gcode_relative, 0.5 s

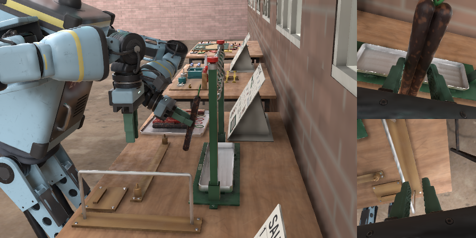R 372 -356 272, 0 0 -100, 1 -100 0, 20. L 452 75 178, 87 0 -49, 0 -100 0, 38. Base. Camera 633 -1212 576, -16 94 -29, 99 16 -4

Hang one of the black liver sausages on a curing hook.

T2 G91 G1 X44.9 Y-45.4 Z18.5 A-0.6 B-12.8 C0.3 S28.0
